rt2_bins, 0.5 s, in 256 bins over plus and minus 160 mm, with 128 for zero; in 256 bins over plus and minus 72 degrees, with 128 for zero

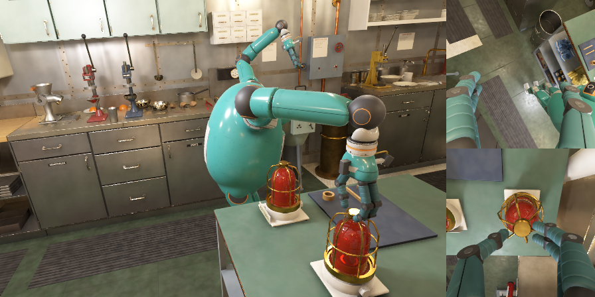R 175 -733 218, 0 1 -100, 29 -96 -1, 38, tips 0 -28 146, 12 27 147, -12 27 146. L 310 423 438, 34 -28 -90, -29 -94 18, 126, tips 0 75 145, 12 -74 147, -12 -74 147. Base. Camera -107 -1308 617, -2 93 -37, 100 0 -6

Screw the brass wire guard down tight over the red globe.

0 128 128 121 128 128 127 208 128 135 128 128 126 128 128 121 129 128 128 128 128 128 128 0 128 128 128 128 128 128 128 128 128 128 128 128
